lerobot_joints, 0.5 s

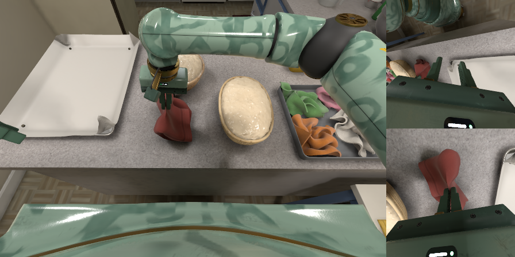R joints 90 2 -91 86 117 -99 112, 421 81 114, -1 10 -99, -4 99 10, 4. L joints 54 109 -49 131 145 -88 20, 276 372 203, 1 -35 -94, 47 83 -30, 40. Torso joints 380. Base. Head 0 60. Camera 118 1 499, 50 0 -87, 0 -100 0
{"right_j1.pos": 90.2, "right_j2.pos": 2.1, "right_j3.pos": -91.1, "right_j4.pos": 85.9, "right_j5.pos": 116.8, "right_j6.pos": -99.1, "right_j7.pos": 111.9, "right_grip.pos": 4, "left_j1.pos": 54.0, "left_j2.pos": 109.4, "left_j3.pos": -48.8, "left_j4.pos": 131.3, "left_j5.pos": 144.9, "left_j6.pos": -87.8, "left_j7.pos": 20.1, "left_grip.pos": 36, "t1.pos": 379.5, "forward.pos": 0.0, "left.pos": 0.0, "turn_left.pos": 0.0, "pan.pos": 0.1, "tilt.pos": 60.1}

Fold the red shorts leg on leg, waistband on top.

{"right_j1.pos": 86.9, "right_j2.pos": -6.7, "right_j3.pos": -93.8, "right_j4.pos": 75.2, "right_j5.pos": 113.9, "right_j6.pos": -98.5, "right_j7.pos": 110.0, "right_grip.pos": 1, "left_j1.pos": 53.9, "left_j2.pos": 109.4, "left_j3.pos": -48.9, "left_j4.pos": 131.1, "left_j5.pos": 144.9, "left_j6.pos": -87.8, "left_j7.pos": 20.0, "left_grip.pos": 36, "t1.pos": 379.5, "forward.pos": 0.0, "left.pos": 0.1, "turn_left.pos": 0.0, "pan.pos": 0.1, "tilt.pos": 60.1}
